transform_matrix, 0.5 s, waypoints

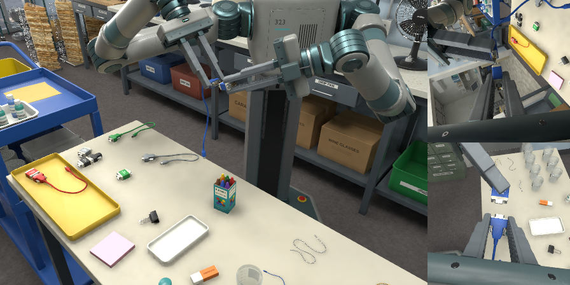R 546 -299 346, 47 46 -75, 54 -82 -17, 30. L 600 -259 357, -18 -92 -35, 18 32 -93, 15. Camera 1348 -316 680, -84 2 -54, 3 100 0
right matrix: 0.696 0.542 0.471 0.546 0.326 -0.823 0.465 -0.299 0.639 -0.170 -0.750 0.346; gripper: 0.030
left matrix: -0.966 0.183 -0.180 0.600 0.231 0.317 -0.920 -0.259 -0.112 -0.931 -0.348 0.357; gripper: 0.015

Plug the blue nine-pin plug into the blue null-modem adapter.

right matrix: 0.691 0.552 0.468 0.555 0.330 -0.816 0.474 -0.290 0.643 -0.173 -0.746 0.348; gripper: 0.001
left matrix: -0.967 0.183 -0.180 0.598 0.231 0.316 -0.920 -0.262 -0.111 -0.931 -0.348 0.355; gripper: 0.000
